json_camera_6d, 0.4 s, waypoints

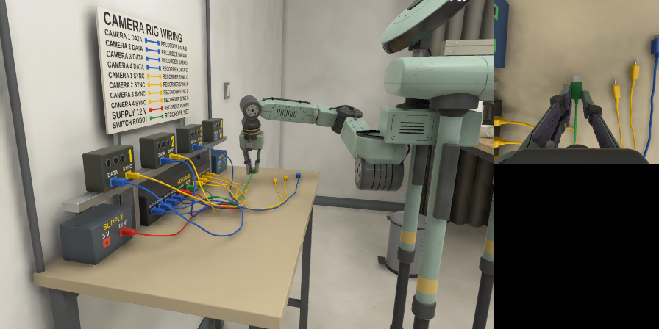R 22 14 1340, 4 87 49, 99 4 -16, 17. Base. Camera 381, 0 -97 -23
{"arm": {"position": [0.022, 0.014, 1.340], "rotation": [0.158, -0.486, 0.859, 0.986, 0.039, -0.160], "gripper": 0.017}, "base": [0.000, 0.000, 0.000]}

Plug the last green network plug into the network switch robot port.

{"arm": {"position": [0.013, -0.035, 1.360], "rotation": [-0.185, -0.483, 0.856, 0.981, -0.044, 0.188], "gripper": 0.000}, "base": [0.000, 0.000, 0.000]}
